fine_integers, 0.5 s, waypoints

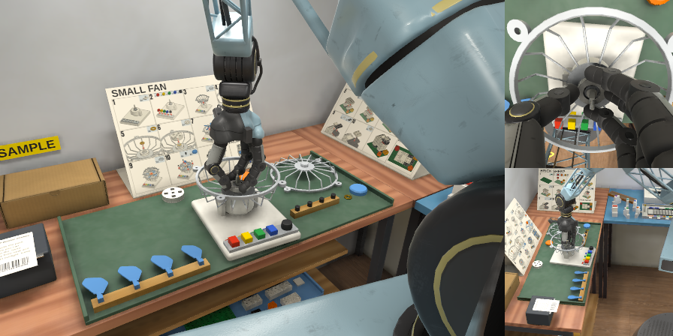R 725 8 113, 1 0 -100, 16 -99 0, 34, tips 0 -25 176, 30 3 175, 0 32 178, -30 3 175. Camera -49 235 566, 84 -29 -46, -32 -95 1
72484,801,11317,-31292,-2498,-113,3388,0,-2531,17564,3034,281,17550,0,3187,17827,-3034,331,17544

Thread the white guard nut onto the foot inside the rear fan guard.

72740,716,11282,-28696,12636,-168,1912,0,-1663,17266,3034,181,17550,0,1886,17524,-3034,352,17533
